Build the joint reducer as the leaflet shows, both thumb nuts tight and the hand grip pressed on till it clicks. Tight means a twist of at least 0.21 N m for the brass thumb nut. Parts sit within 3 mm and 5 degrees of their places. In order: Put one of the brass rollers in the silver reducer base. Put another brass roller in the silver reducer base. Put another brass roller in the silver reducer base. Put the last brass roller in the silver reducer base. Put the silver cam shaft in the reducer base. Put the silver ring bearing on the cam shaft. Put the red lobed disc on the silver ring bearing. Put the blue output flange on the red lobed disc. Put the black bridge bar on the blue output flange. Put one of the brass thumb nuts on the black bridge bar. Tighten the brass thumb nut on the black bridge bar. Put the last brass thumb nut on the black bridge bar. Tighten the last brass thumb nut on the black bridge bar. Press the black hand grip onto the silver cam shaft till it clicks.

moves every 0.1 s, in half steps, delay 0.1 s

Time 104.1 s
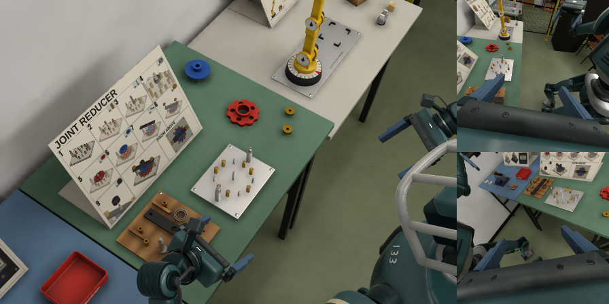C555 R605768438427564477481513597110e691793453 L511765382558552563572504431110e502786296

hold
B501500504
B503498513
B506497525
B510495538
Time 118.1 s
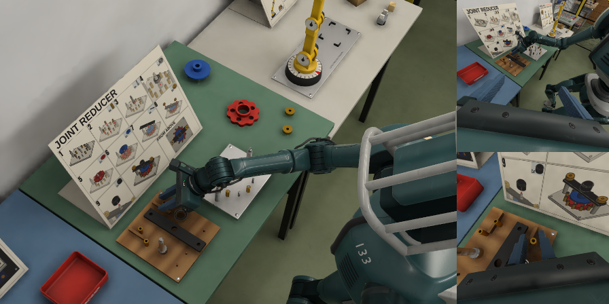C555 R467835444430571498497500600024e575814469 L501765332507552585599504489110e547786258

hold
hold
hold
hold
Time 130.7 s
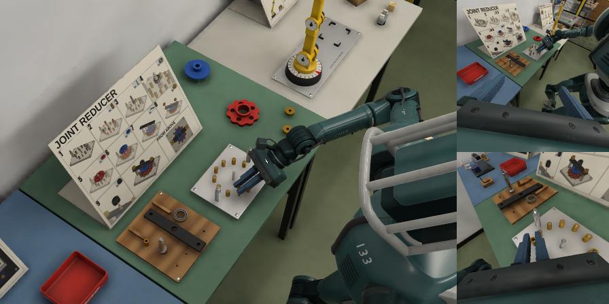C555 R518828451427558465456499590010e629790496 L501765332507552585599504489110e547786258

hold
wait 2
R502502501
R501502503
hold
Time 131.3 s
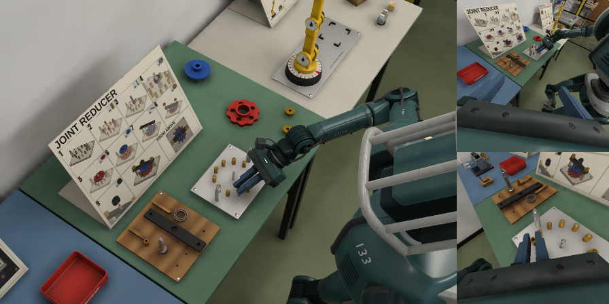C555 R518828451427559465456499590010e629790496 L501765332507552585599504489110e547786258

hold
R498500499
R499500497
hold
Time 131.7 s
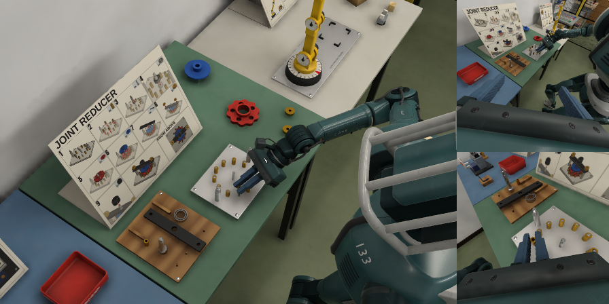C555 R518828452428559465456500590010e628790497 L501765332507552585599504489110e547786258

R501500498
R501502498
R503502499
R502504501
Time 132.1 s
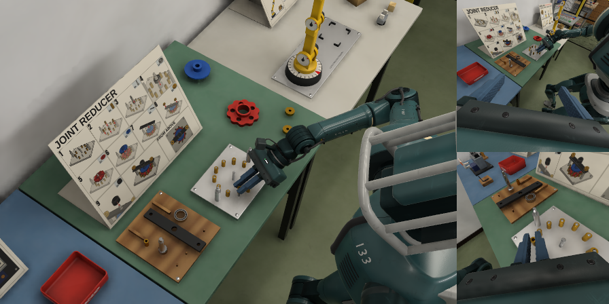C555 R518829452427559465456499590010e629790496 L501765332507552585599504489110e547786258

hold
R499502502
R498502499
hold
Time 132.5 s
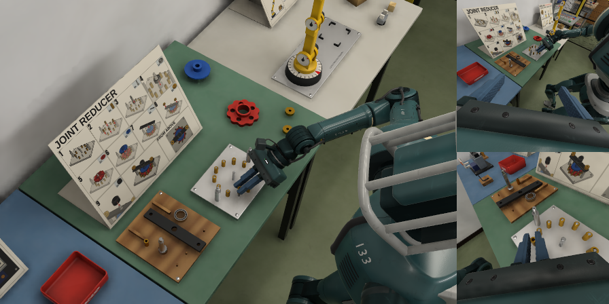C555 R518829452427559465456500590010e629790496 L501765332507552585599504489110e547786258

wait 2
R500502500
R500506500
R500510500
R500510500
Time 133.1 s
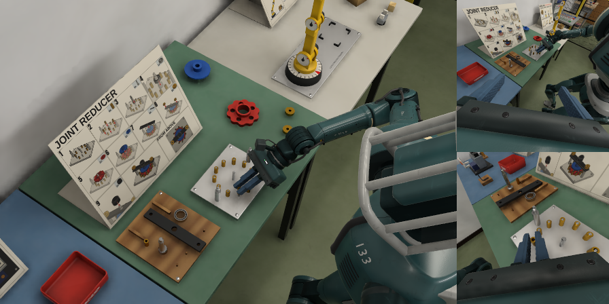C555 R518830452427559465456500590010e629790496 L501765332507552585599504489110e547786258

R501508498
R501508498
R501510498
R499510497
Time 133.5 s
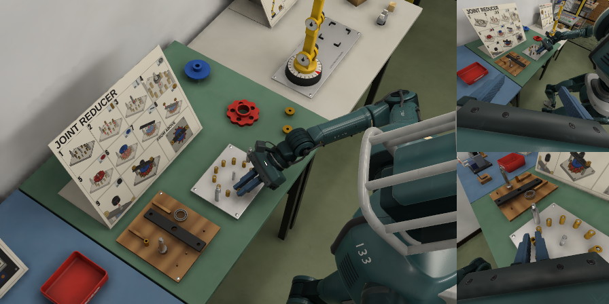C555 R518832452427559465456499590010e629791495 L501765332507552585599504489110e547786258

R499510497
R501510498
R501508498
hold
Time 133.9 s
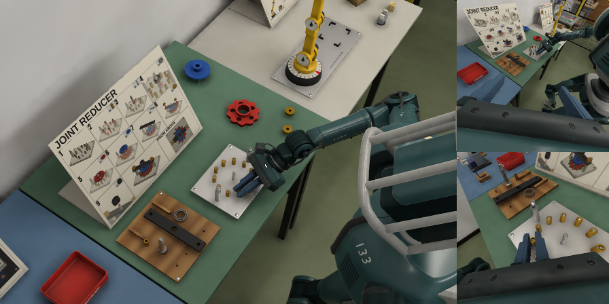C555 R518834452427559465456499590010e629792495 L501765332507552585599504489110e547786258

hold
R500500500500500500500
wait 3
R500500500500500500515
R500500500500500500508
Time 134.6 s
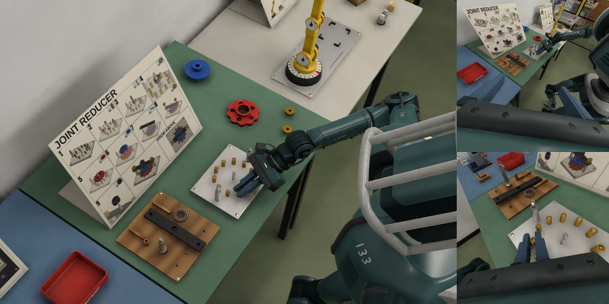C555 R518834452427559465456499590010e629792495 L501765332507552585599504489110e547786258

hold
hold
hold
R498480499499500497500
R499454497
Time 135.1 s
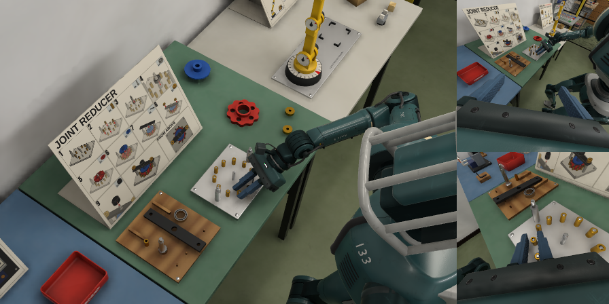C555 R518834452427559465456499590018e629792495 L501765332507552585599504489110e547786258

R492432492500494500500
R482420487499486502518
R462424477497482501500e445498515
R446440465497480501500e424536495
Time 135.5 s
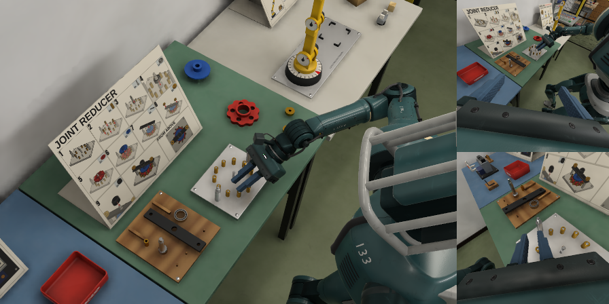C555 R516820450429559461452500588024e625787499 L501765332507552585599504489110e547786258

R429462453499480502500
R416478443499478502500
R409490440499476502500
R409496440497476501500
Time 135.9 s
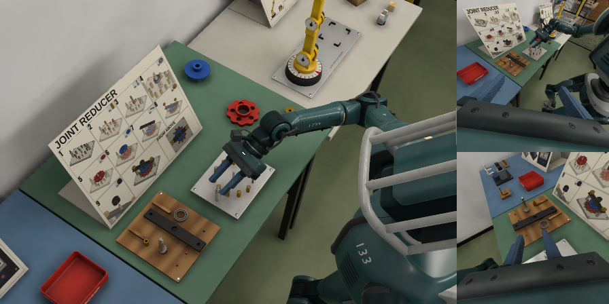C555 R501811441436558450439500579036e604797495 L501765332507552585599504489110e547786258

R410498441497478503500
R410498442498478504500
R410500442499478502500
R410504442499480502500
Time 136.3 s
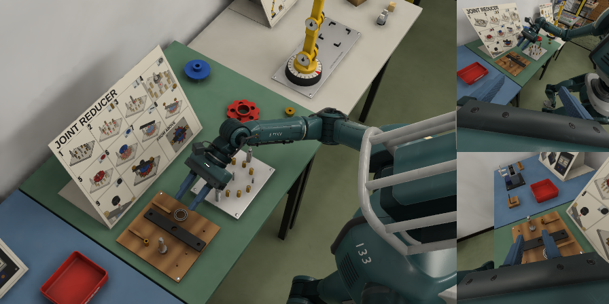C555 R481810427445556438425501567036e579803484 L501765332507552585599504489110e547786258

R416518448499480502500
R426532454499482502500
R447548468499484502500
R468562479499486502500
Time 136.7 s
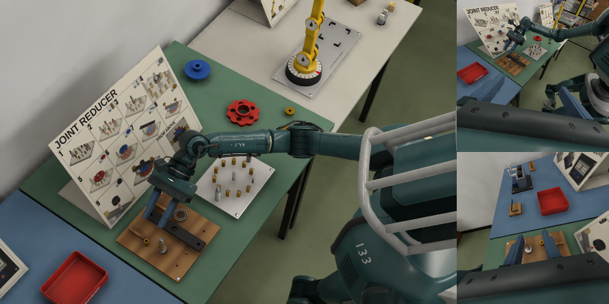C555 R463813415456555429416501554036e559800470 L501765332507552585599504489110e547786258

R483560490499492502500
R493546497499496502500
R499528502
hold
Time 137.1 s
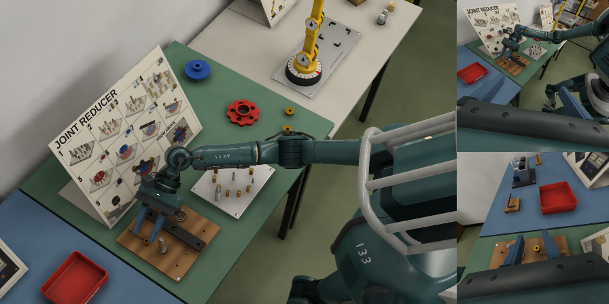C555 R458825412461554426411500546036e554800463 L501765332507552585599504489110e547786258

hold
hold
hold
R500514500500500500488
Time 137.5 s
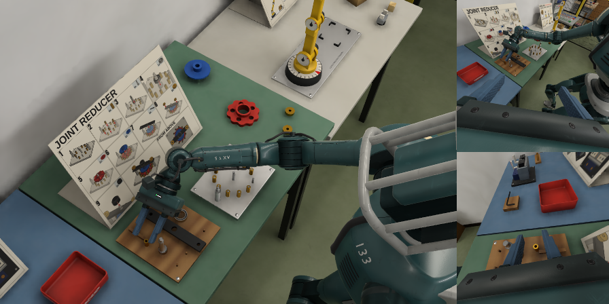C555 R458826413461554426412500547036e554801463 L501765332507552585599504489110e547786258

R502528501
R502536501
R502534501
R500524500
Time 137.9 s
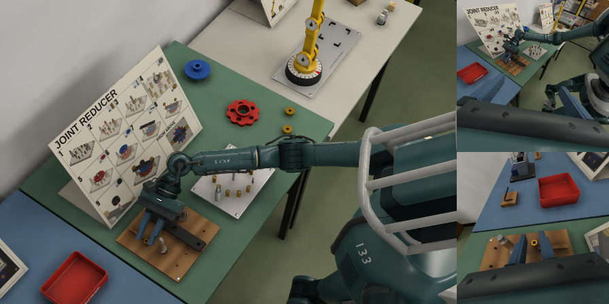C555 R458832413461554426411500547024e555802462 L501765332507552585599504489110e547786258

R499512502
hold
hold
R500500500500500500476
hold
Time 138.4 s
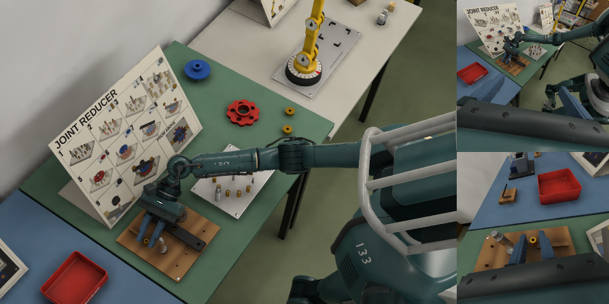C555 R458834413461554426412500547024e555803461 L501765332507552585599504489110e547786258

hold
hold
hold
hold
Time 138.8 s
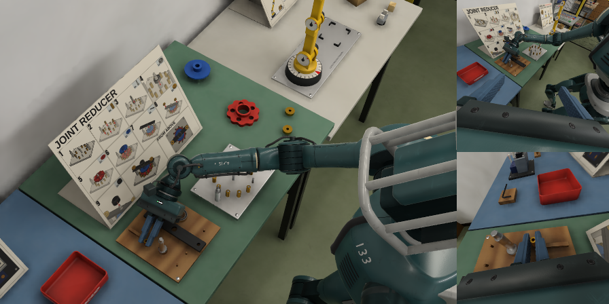C555 R458834413461554426412500547010e555803461 L501765332507552585599504489110e547786258

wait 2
R502474501
R504446502500502500500
R510428511500512500500e518500530
R522426520500520500500
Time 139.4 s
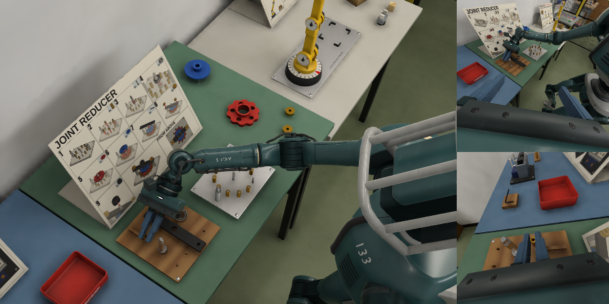C555 R459827413459555427412500548010e555802463 L501765332507552585599504489110e547786258

R542438534498524499500
R559456544498526499500
R574476555498528499500
R581490560500530500500
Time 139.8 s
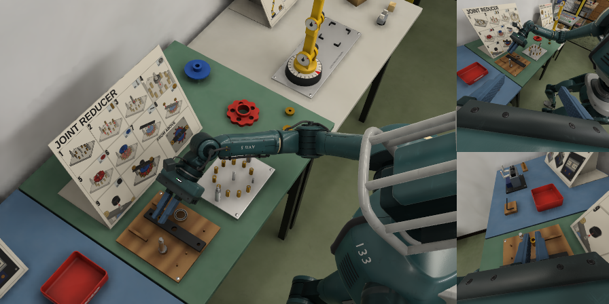C555 R470815421446554436423500564010e567804475 L501765332507552585599504489110e547786258

R584498561500530500500
R584498561498528499500
R584500563498528499500
R584500563500530500500e613480537
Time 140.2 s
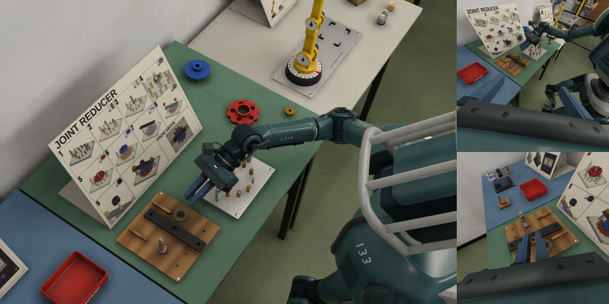C555 R488814435433554449440500580010e590804488 L501765332507552585599504489110e547786258

R585500564500530500500
R584502563500530500500
R576502560500528500500
R569502552501524498500e589440517
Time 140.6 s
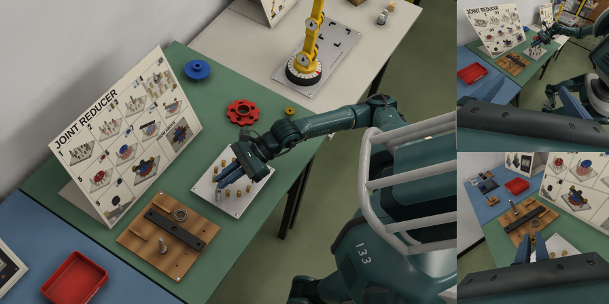C555 R507814448423554465459500591010e615796495 L501765332507552585599504489110e547786258

R564504548501522498500e587472491
R565514551500524500500e600518452
R564528553500526500500
R549546542501524498500
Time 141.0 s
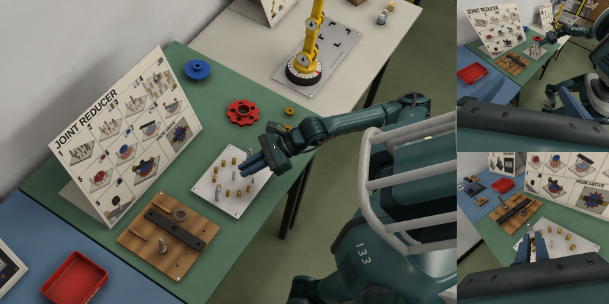C555 R522815458419554478475501597010e636791493 L501765332507552585599504489110e547786258

R531556529501520498500
R515552515
R506538507
R503520503
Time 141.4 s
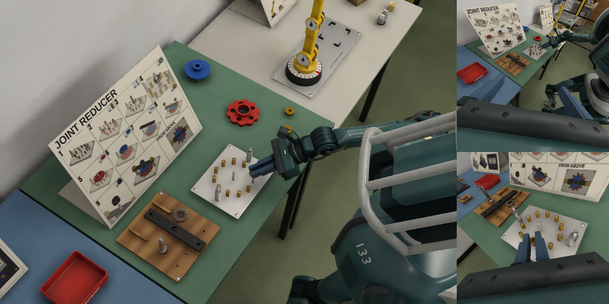C555 R528826463417554488486501599010e648796482 L501765332507552585599504489110e547786258

hold
R500500500
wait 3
R500502500
R499504502
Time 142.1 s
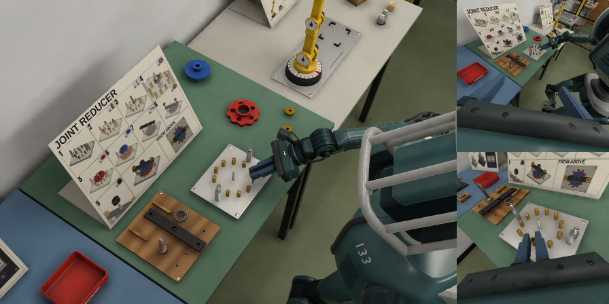C555 R528827463417554488486501599010e648797481 L501765332507552585599504489110e547786258

R499506502
R500510500
R500510500
R500510500
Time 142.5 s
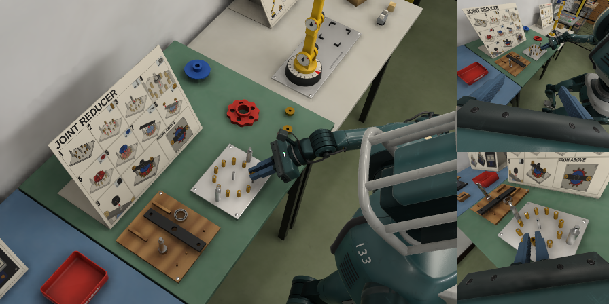C555 R528828463417554488486501599010e648797481 L501765332507552585599504489110e547786258

R500514500
R500500500500500500500
hold
hold
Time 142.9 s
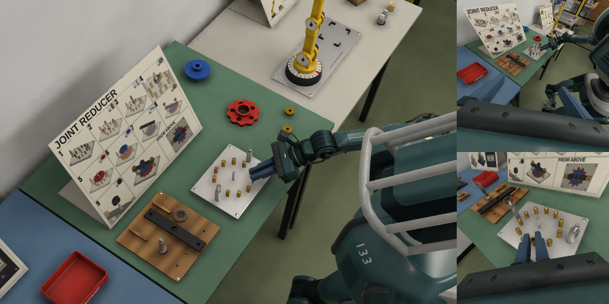C555 R528829463417554488486500599010e648797480 L501765332507552585599504489110e547786258

R498500499500500500500
hold
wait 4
R498502499
hold
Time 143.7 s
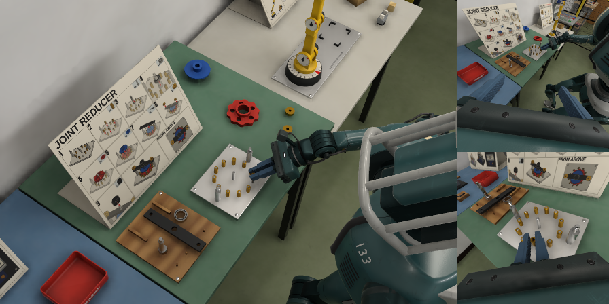C555 R528829463417554488486500599010e648798480 L501765332507552585599504489110e547786258

R498502499
R499502497
hold
R501502498
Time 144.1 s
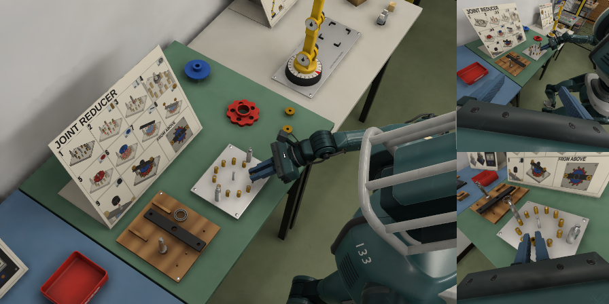C555 R528829463417554488486500599010e648798480 L501765332507552585599504489110e547786258

hold
hold
R500502500
R499502502
hold
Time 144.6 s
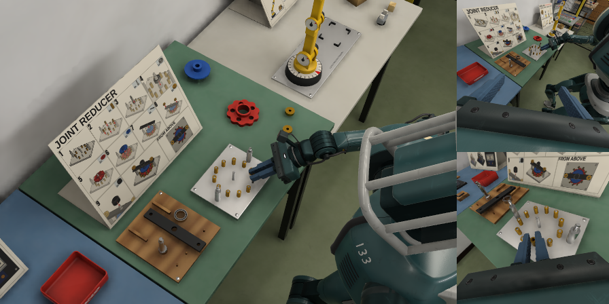C555 R528829463417554488486500599010e648798480 L501765332507552585599504489110e547786258

R498502499
hold
hold
hold
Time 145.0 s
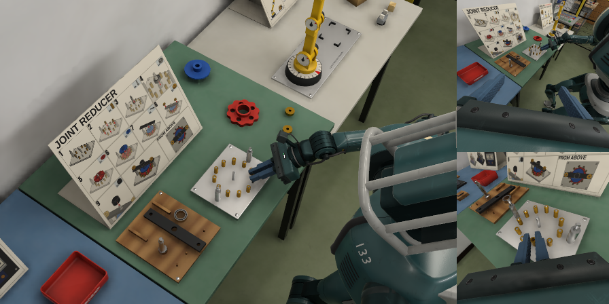C555 R528830463417554488486500599010e648798480 L501765332507552585599504489110e547786258

R500504500
R500508500
R498510499
R498510499
R501512498
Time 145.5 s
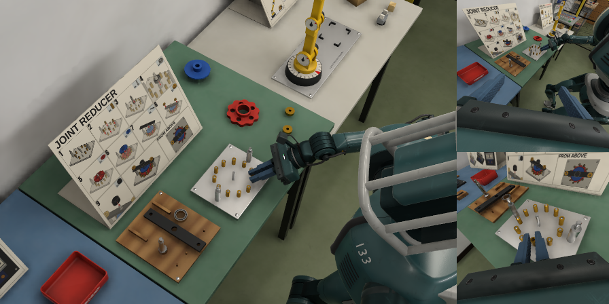C555 R528831463417554488486500599010e648798480 L501765332507552585599504489110e547786258

R501512498
R500510500
R501510498
hold
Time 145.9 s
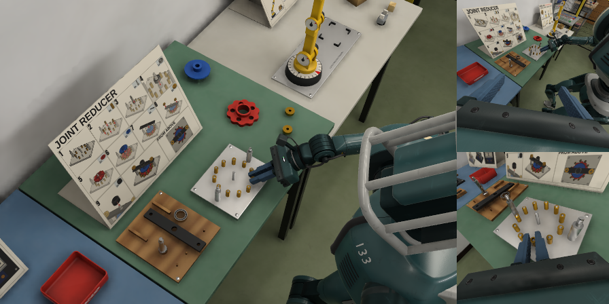C555 R528833463417554488486500599010e648799479 L501765332507552585599504489110e547786258

hold
R500500500500500500500
hold
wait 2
R500500500500500500514
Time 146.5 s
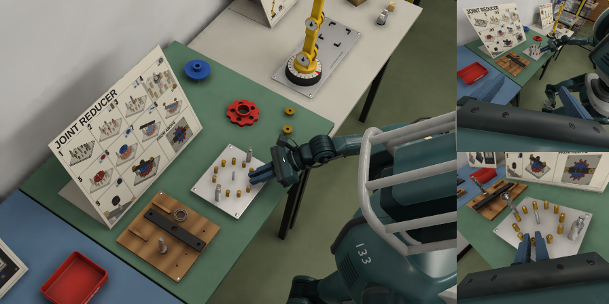C555 R528834463417554488486500599010e649799478 L501765332507552585599504489110e547786258

R500500500500500500508
hold
hold
R500494500
R500474500499500497500
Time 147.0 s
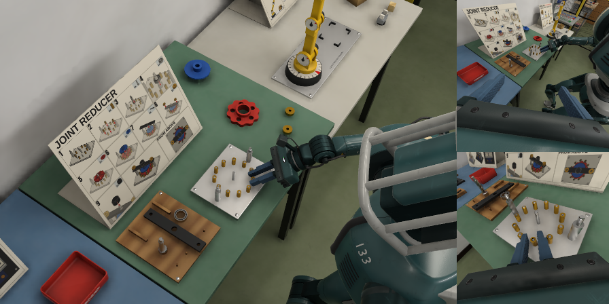C555 R528834463417554488486500599018e649799478 L501765332507552585599504489110e547786258

R497452497
R488442488500496500500
R473440477500492500518e459496532
R451454458501490498500e427512537
